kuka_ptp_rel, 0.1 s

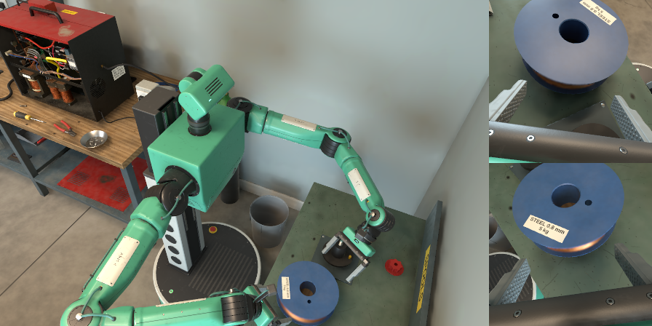R joints 37 86 -44 124 -75 46 -32, 491 -317 122, 36 60 -71, 86 -51 0, 110. L joints 82 13 -86 67 -55 74 -74, 622 -93 116, -37 -60 -71, -85 52 1, 110. Torso joints 566. Base. Camera 623 -788 1204, -32 64 -70, 89 45 0

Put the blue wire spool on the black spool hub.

R: PTP_REL {A1 -0.20, A2 -2.09, A3 -0.48, A4 -0.70, A5 -2.36, A6 0.10, A7 1.11}
L: PTP_REL {A1 -0.69, A2 -0.99, A3 -0.27, A4 -0.67, A5 -0.45, A6 -0.68, A7 -0.14}
